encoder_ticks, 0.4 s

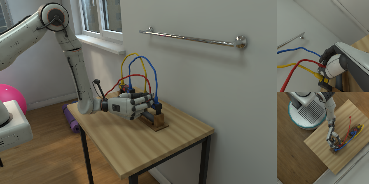R joints 4 54 120 72 -104 118, 691 -187 141, 99 -11 0, -11 -99 2, 19, tips 22 47 176, 34 87 178, 10 87 177, -14 57 88, -30 57 80. Torso joints 476. Base. Camera 113 -888 550, 55 74 -39, 79 -61 -4
2094,2658,3416,2868,863,3387,19,22,47,176,34,87,178,10,87,177,-14,57,88,-30,57,80,476,0,0,2048

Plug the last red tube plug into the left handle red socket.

2087,2622,3511,2904,794,3404,36,21,38,176,34,94,178,9,96,178,-14,57,94,-30,56,84,477,0,0,2048
